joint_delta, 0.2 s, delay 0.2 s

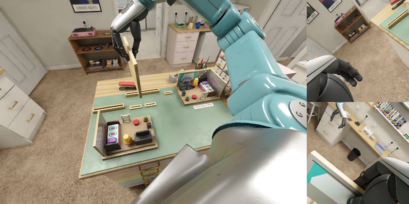R joints 108 61 -67 103 113 -84 -13, 446 -241 368, 0 -1 -100, 47 88 0, 4, tips 15 37 125, 24 55 126, 7 56 126. L joints 115 85 -106 133 74 -58 33, 418 299 196, 0 -1 -100, -94 35 -1, 60, tips 15 -9 125, 24 -84 125, 7 -84 125. Torso joints 319. Base. Head -42 47. Camera 123 -53 534, 50 -46 -73, -67 -74 0

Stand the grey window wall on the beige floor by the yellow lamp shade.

R480471526501567470396496t503514495i498492497m499494497 L500500500500500500500499t500499500i500501500m500501500
